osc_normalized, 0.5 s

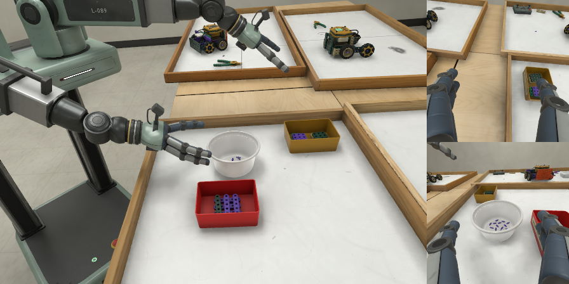R 573 253 102, 58 76 -29, 80 -61 0, 126, tips 0 -75 146, 12 74 147, -12 74 147. L 549 603 198, 51 56 -65, 74 -67 0, 126, tips 0 75 145, 12 -74 146, -12 -74 147. Camera 1048 -123 524, -61 54 -58, 70 71 -8

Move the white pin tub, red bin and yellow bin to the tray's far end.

[0.072, 0.091, -0.345, 0.004, 0.005, 0.000, -1.00, 0.000, 0.000, 0.000, 0.000, 0.000, 0.000, 0.000, 0.000, 0.000, 0.004, 0.000, 0.000, 0.000, 0.000, 0.000, -1.00, 0.000, 0.000, 0.000, 0.000, 0.000, 0.000, 0.000, 0.000, 0.000]
